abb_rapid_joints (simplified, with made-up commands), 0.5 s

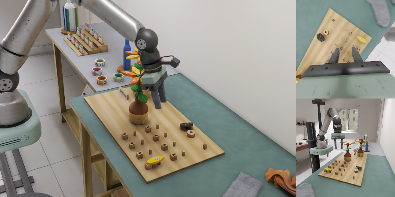R joints -2 30 -49 98 25 46 -2, 498 -341 209, 17 -24 -96, -79 -61 2, 40. Torso joints 468. Base. Camera -49 -1157 816, 44 73 -52, 87 -49 5
MoveAbsJ [-1.8,30.1,-48.6,98.3,24.6,45.8,-2.4], v10, fine, tool0;
g_MoveTo 40.0;
Set_torso [468.5];
Set_base [0.0,0.0,0.0];

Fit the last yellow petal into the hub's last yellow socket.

MoveAbsJ [20.5,25.9,-29.2,106.8,37.2,29.5,-42.3], v200, fine, tool0;
